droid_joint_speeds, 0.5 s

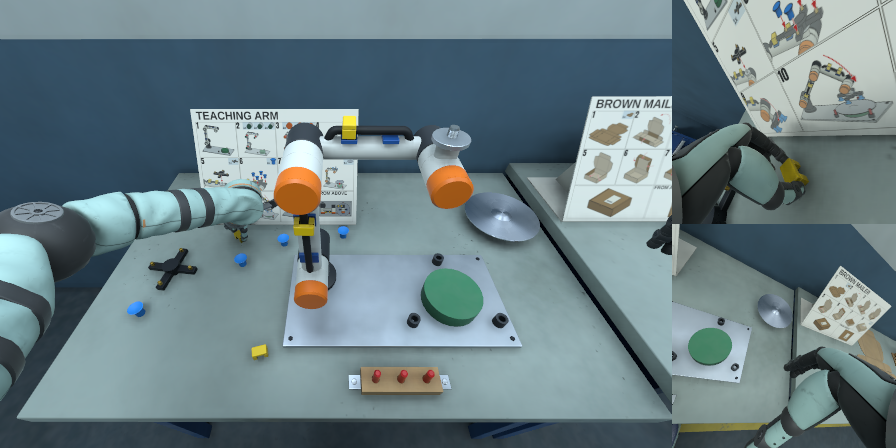R joints 43 134 -15 129 -88 90 -139, 337 -348 327, -28 19 -94, 78 -53 -34, 81, tips 13 -10 103, 18 89 104, 3 90 105. L joints 86 41 -96 65 81 -83 132, 653 255 9, -1 1 -100, -63 -78 0, 12, tips 13 -22 104, 14 -56 105, 5 -37 60. Torso joints 201. Base. Head 0 36. Camera 173 -1 553, 69 0 -72, 0 -100 0

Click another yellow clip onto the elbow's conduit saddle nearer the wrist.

[-0.01, 0.00, 0.00, 0.00, 0.00, 0.00, 0.01, 0.00, 0.000, 0.000, 0.000, 0.000, 0.000, 0.000, 0.000, 0.000, 0.000, 0.29, 0.27, 0.05, 0.43, 0.20, -0.20, -0.10, 1.00, 0.000, -0.004, -0.002, -0.001, 0.003, -0.002, 0.000, 0.000, -0.006, 0.002, 0.000, 0.000, 0.000, 0.00, 0.00]
